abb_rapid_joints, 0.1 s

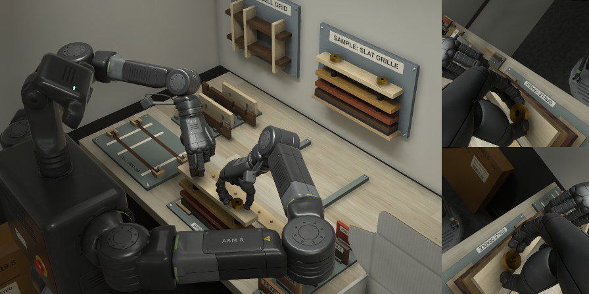R joints 94 42 -89 105 121 -69 -55, 382 -82 1004, 0 -1 -100, -38 93 -1, 36, tips 15 21 125, 23 72 126, 7 73 125, -10 40 66, -22 39 59. L joints 98 44 -94 106 124 -66 -57, 380 91 1003, 0 0 -100, 36 93 0, 21, tips 16 -28 124, 24 -63 125, 7 -65 125, -10 -41 58, -22 -40 53. Torso joints 300. Base. Camera -300 -1000 2040, 46 65 -61, 79 -61 -6
T_ROB_R: MoveAbsJ [93.8,42.4,-88.6,104.6,121.1,-69.4,-54.9], vmax, fine, tool0;
T_ROB_R: g_MoveTo 36.4;
T_ROB_R: Set_thumb [15.3,21.0,124.5];
T_ROB_R: Set_index [23.4,72.3,125.5];
T_ROB_R: Set_middle [6.6,72.6,124.9];
T_ROB_R: Set_ring [-9.8,40.2,66.0];
T_ROB_R: Set_little [-21.6,38.6,59.5];
T_ROB_L: MoveAbsJ [97.9,44.4,-94.3,105.9,124.0,-66.0,-56.7], vmax, fine, tool0;
T_ROB_L: g_MoveTo 21.3;
T_ROB_L: Set_thumb [16.2,-28.1,124.1];
T_ROB_L: Set_index [23.6,-63.5,125.4];
T_ROB_L: Set_middle [6.6,-65.3,125.0];
T_ROB_L: Set_ring [-9.9,-40.8,57.7];
T_ROB_L: Set_little [-21.7,-40.4,52.6];
Set_torso [300.4];
Set_base [0.0,0.0,0.0];

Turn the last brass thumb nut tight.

T_ROB_R: MoveAbsJ [92.0,34.4,-86.1,95.2,126.0,-85.9,-77.5], vmax, fine, tool0;
T_ROB_R: g_MoveTo 36.5;
T_ROB_R: Set_thumb [15.1,21.0,124.5];
T_ROB_R: Set_index [23.3,72.2,125.5];
T_ROB_R: Set_middle [6.5,72.6,124.9];
T_ROB_R: Set_ring [-9.9,40.3,65.3];
T_ROB_R: Set_little [-21.4,38.7,59.6];
T_ROB_L: MoveAbsJ [96.2,36.3,-92.0,96.1,129.6,-82.7,-80.3], vmax, fine, tool0;
T_ROB_L: g_MoveTo 6.3;
T_ROB_L: Set_thumb [14.5,-42.0,120.1];
T_ROB_L: Set_index [22.4,-57.9,124.1];
T_ROB_L: Set_middle [6.5,-58.2,122.1];
T_ROB_L: Set_ring [-9.9,-41.6,56.2];
T_ROB_L: Set_little [-21.5,-40.9,51.2];
Set_torso [298.7];
Set_base [-0.1,0.0,0.0];
